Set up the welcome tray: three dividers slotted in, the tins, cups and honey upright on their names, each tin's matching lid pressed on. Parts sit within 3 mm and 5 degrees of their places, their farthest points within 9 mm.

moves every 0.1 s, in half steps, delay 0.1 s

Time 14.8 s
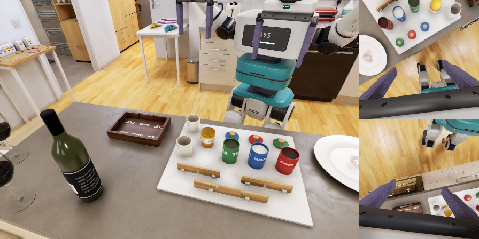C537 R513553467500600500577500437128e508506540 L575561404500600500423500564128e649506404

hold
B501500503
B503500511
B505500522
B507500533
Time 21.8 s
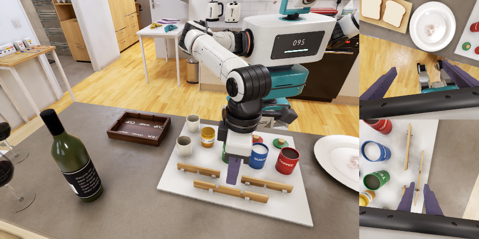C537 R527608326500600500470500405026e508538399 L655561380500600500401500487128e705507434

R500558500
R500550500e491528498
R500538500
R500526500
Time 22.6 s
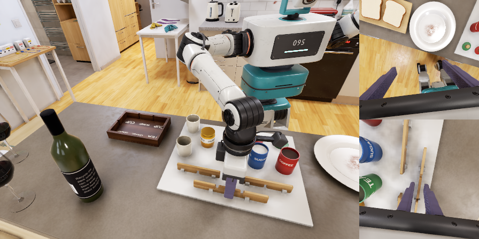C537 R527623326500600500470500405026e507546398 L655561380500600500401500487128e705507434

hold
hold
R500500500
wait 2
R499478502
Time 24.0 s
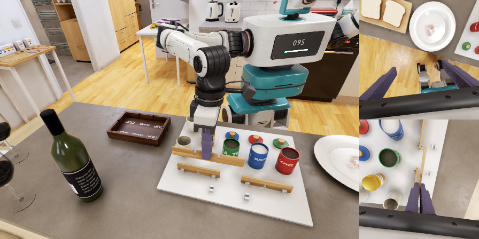C537 R508603346498600491470491405005e485543423 L655561380500600500401500487128e705507434

R428500575491500504500
R426500576493500504500
R426500578495500503500
R426500578493500504500
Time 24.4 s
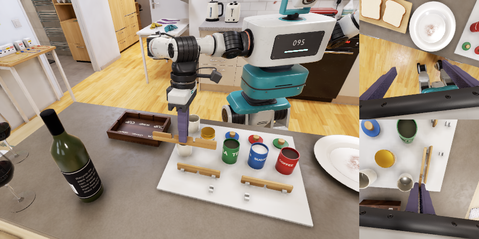C537 R492603363495599484471483406005e475558443 L655561380500600500401500487128e705507434

R426500578493500504500
R426502578493500504500
R426502578493500504500
R424502576493500504500e509546578
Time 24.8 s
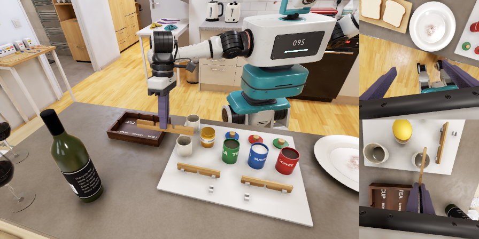C537 R476603380493597476471475407005e474576460 L655561380500600500401500487128e705507434

R424502576493500504500e511526588
R426508576489500505500e517518597
R427516573487500505500e524512599
R434532567e527500594
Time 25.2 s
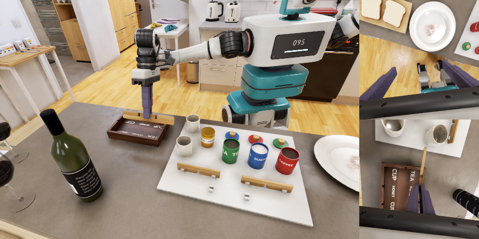C537 R462604395491595469472468410005e477581475 L655561380500600500401500487128e705507434

R444546559e524496572
R466548537e519508545
R485540516
R497522503
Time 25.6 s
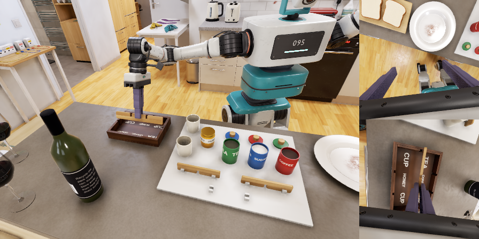C537 R452613405490594467472466410005e482581491 L655561380500600500401500487128e705507434

R500508502500502500500
R500500500
hold
hold
hold
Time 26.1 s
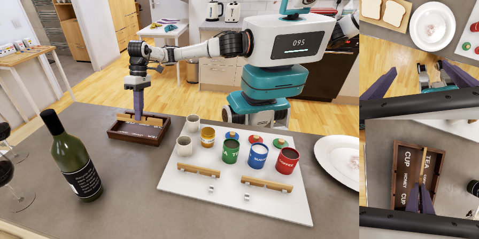C537 R452615406490594467472466410005e483582492 L655561380500600500401500487128e705507434

R502506500
R502512500
hold
R500504502500498500500
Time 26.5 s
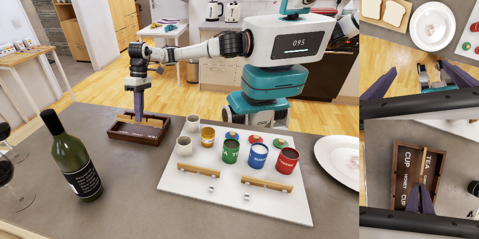C537 R452617406490594467472466410005e483582493 L655561380500600500401500487128e705507434

R501502504502498500500
R500502502506500499500
R500502500513500495500
R500504498523500492500
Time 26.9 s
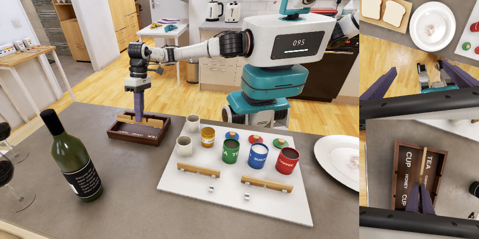C537 R452617406491595470472469409005e483582492 L655561380500600500401500487128e705507434

R499506496529500493500
R499508496529500493500e476454450
R499512496523500492500e481460455
R500516498519500495500e487474464
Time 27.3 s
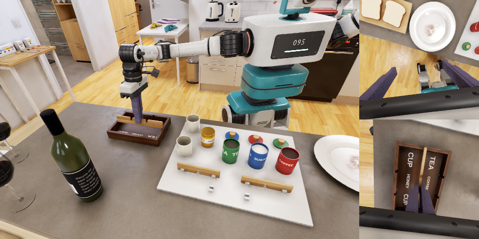C537 R452618405497599490471490405005e477573482 L655561380500600500401500487128e705506434

R500520498514500497500e493492473
R500524498508500498500
R498524499504500499500
R500520498
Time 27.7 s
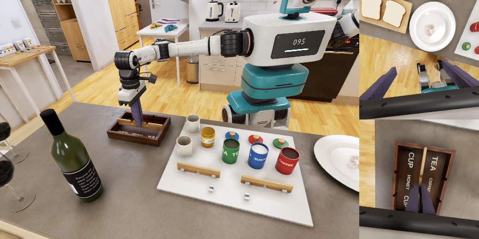C537 R452622405500600499470499404005e475570475 L655561380500600500401500487128e705506434

R500516498
R500514498
R500510498
R500508498500500500500
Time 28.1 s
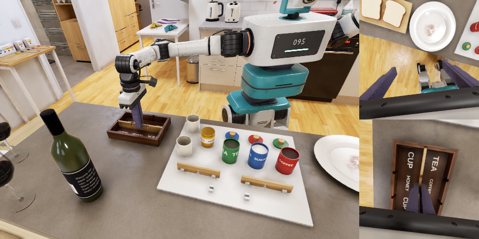C537 R452624405500600500470500404005e475569475 L655561380500600500401500487128e705506434

hold
hold
R500504498500500500521
R500502498
hold
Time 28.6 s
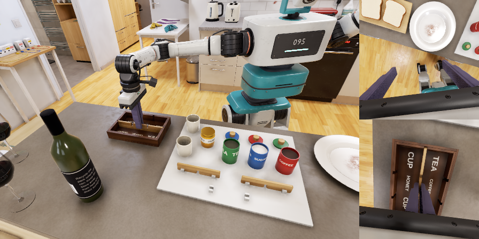C537 R452624405500600500470500404005e475569475 L655561380500600500401500487128e705506434

hold
R500500500
hold
hold
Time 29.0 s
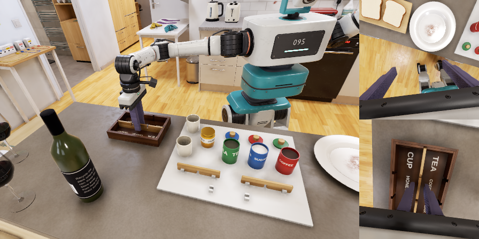C537 R452624405500600500470500404026e475569475 L655561380500600500401500487128e705506434

hold
R502480500
R505456495
R516436482
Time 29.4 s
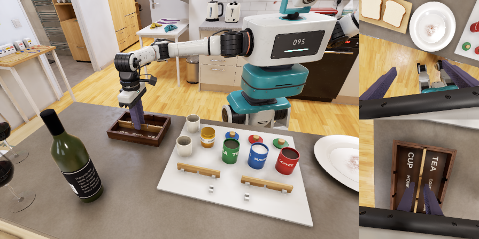C537 R452619404500600500470500404026e474569474 L655561380500600500401500487128e705506434

R527426469
R543434450
R556452435
R563470427
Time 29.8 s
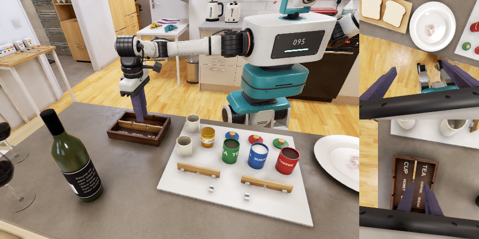C537 R460607396500600500470500404026e473566467 L655561380500600500401500487128e705506434

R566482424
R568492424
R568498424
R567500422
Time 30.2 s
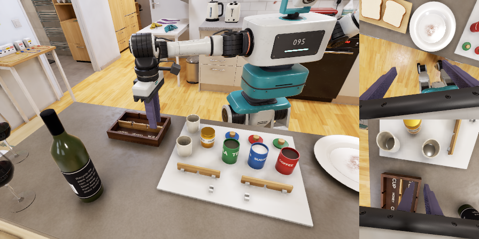C537 R474603379500600501470500404026e473561451 L655561380500600500401500487128e705506434

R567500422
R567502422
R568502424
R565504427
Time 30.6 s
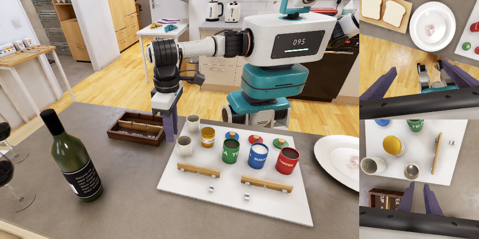C537 R489603362500600501470501404026e477558434 L655561380500600500401500487128e705506434

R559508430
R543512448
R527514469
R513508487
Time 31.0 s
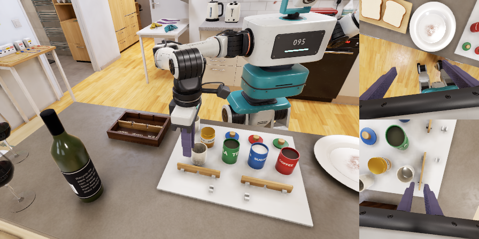C537 R501605349500600501470501404026e484557420 L655561380500600500401500487128e705506434

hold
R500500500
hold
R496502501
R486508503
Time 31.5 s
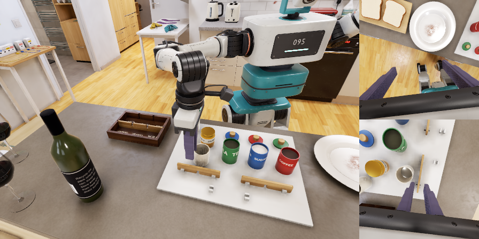C537 R502606348500600500470500404026e485557419 L655561380500600500401500487128e705506434

R477520508
R479544507
R486564503
R494560499e494508510 Le500502500
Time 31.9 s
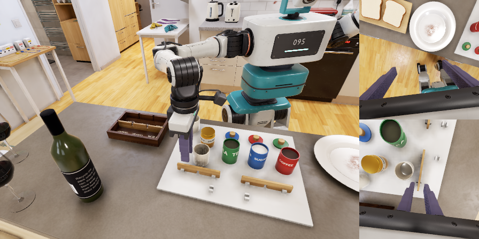C537 R498611349500600500470500404026e483558421 L655561380500600500401500487128e705506434

R498546500
R500530500
R500522500500500500474
R500512500
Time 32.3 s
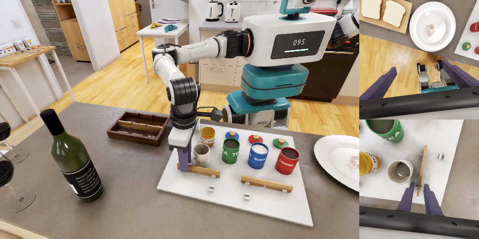C537 R497622349500600500470500404026e483560422 L655561380500600500401500487128e705506434

hold
R500500500
hold
hold
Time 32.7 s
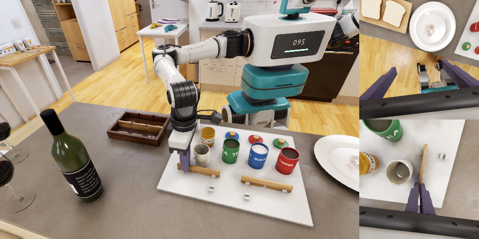C537 R497624349500600500470500404005e483560422 L655561380500600500401500487128e705506434

hold
hold
R500478500
R499454502
R494426510
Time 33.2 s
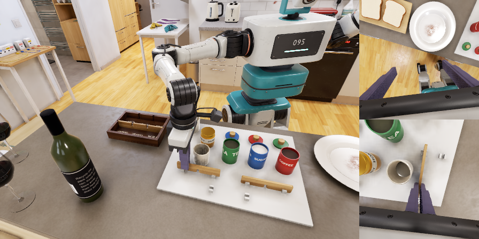C537 R497620349500600500470500404005e483560422 L655561380500600500401500487128e705506434

R488412519500502500500
R482424527499510502500
R477448530499518504500
R475470531499526504500
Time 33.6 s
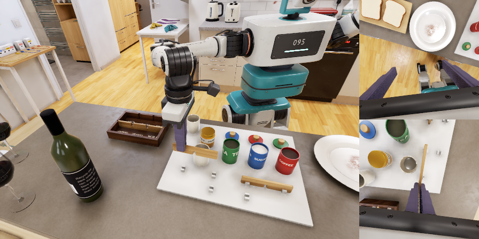C537 R494604353499600499466499406005e481557425 L655561380500600500401500487128e705506434

R475486531498532507500
R470496538496534509500
R464498546496536509500
R461500551498536507500
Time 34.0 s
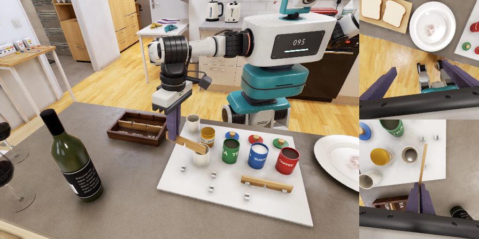C537 R486601363492600497441493419005e477558434 L655561380500600500401500487128e705506434

R461500553498536507500
R459500553496536507500
R459500553496534507500
R460500555498534507500
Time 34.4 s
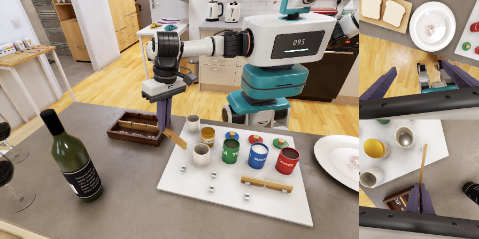C537 R478601375486599497422487439005e474560446 L655561380500600500401500487128e705506434

R459500553498536509500
R459500553498536509500e495514547
R460500555496536507500e497516546
R462500555496536507500e498518544 Le498500500
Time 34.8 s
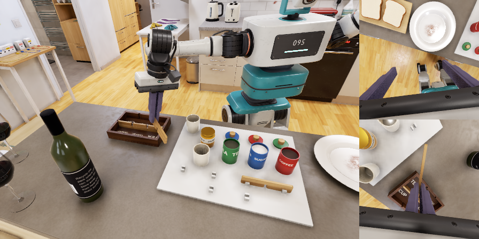C537 R470601385480598499411481459005e473562454 L655561380500600500401500487128e705507434

R461500553498536507500e499512539
R464500548498534507500e500504541
R468502545498534509500e501498537
R473502540496536509500e502498533
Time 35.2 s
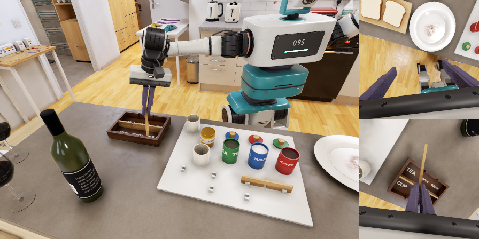C537 R462601396474597502404475485005e473565463 L655561380500600500401500487128e705507434

R476504535496536509500e502496524
R477506530496536507500e501490522
R478506528498534507500e502482524
R477508532498530507500e505478528 Le502496500
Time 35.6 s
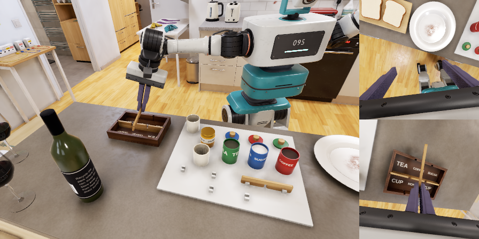C537 R456602405469595508406468516005e474562471 L655561380500600500401500487128e705506434

R474516537498526507500e508480539
R468536547497516505500e513470554
R465554550e518468566
R474552537
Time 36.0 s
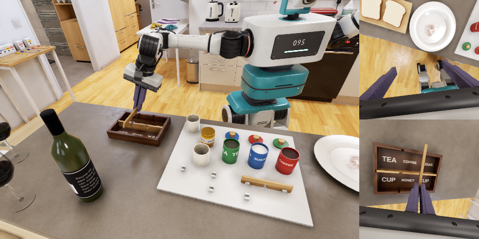C537 R449610415467594511411465528005e476556482 L655561380500600500401500487128e705507434

R489542515
R497524503
hold
hold
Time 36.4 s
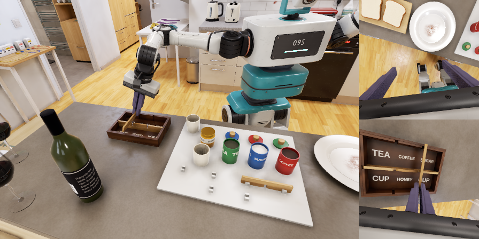C537 R447615417467594510410465528005e477555485 L655561380500600500401500487128e705506434

hold
R502506500
R504512501500500498500
R504508501
R504504499
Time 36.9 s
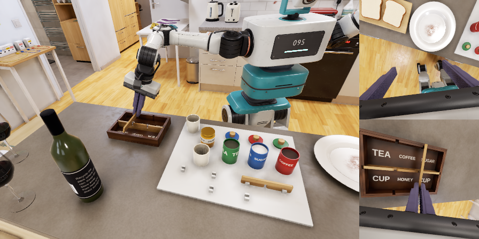C537 R448617417467594510410466528005e477556485 L655561380500600500401500487128e705507434

R501502498500500498500
R502502500499500494500
R500502500497500486500
R500504500492500477500
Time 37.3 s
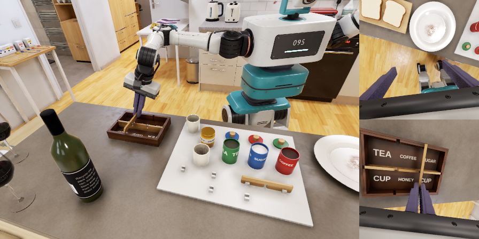C537 R448617417469595509410468528005e477556485 L655561380500600500401500487128e705506434

R498506500491500471500
R498510500491500471500
R498514500494500475500
R498518500495500481500
